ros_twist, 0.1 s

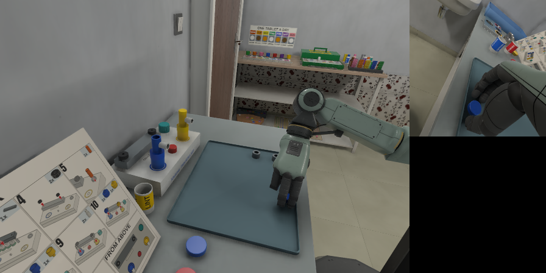R 401 29 826, 0 0 -100, 36 93 0, 38, tips 20 27 149, 31 84 150, 8 85 150, -13 48 80. Base. Camera 581 572 1291, 10 -87 -49, -99 -13 4

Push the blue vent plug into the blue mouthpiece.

twist: {linear: {x: 0.000, y: 0.000, z: 0.000}, angular: {x: 0.00, y: 0.00, z: 0.00}}
gripper: {position: 0.038}
thumb: {thumb_x: 0.000, thumb_y: 0.011, thumb_z: 0.000}
index: {index_x: 0.000, index_y: 0.000, index_z: 0.000}
middle: {middle_x: 0.000, middle_y: 0.000, middle_z: 0.000}
ring: {ring_x: 0.000, ring_y: 0.000, ring_z: 0.000}
cmd_vel: {linear: {x: 0.000, y: 0.000}, angular: {z: 0.00}}
